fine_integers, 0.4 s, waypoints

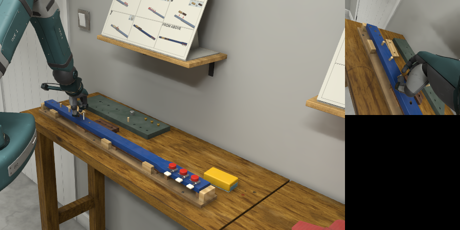R 179 558 926, 0 6 -100, 25 97 5, 5, tips 18 33 106, 18 62 108, 7 44 69. Base. Camera 486 -856 1547, 3 92 -39, 100 -1 5
17881,55751,92584,-3921,-31119,-871,543,1754,3257,10587,1806,6190,10764,658,4409,6939,0,0,0

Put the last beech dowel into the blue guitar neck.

22608,56442,95517,-5035,-31009,-592,785,1752,3042,10590,1809,6199,10756,657,4390,7391,0,0,4
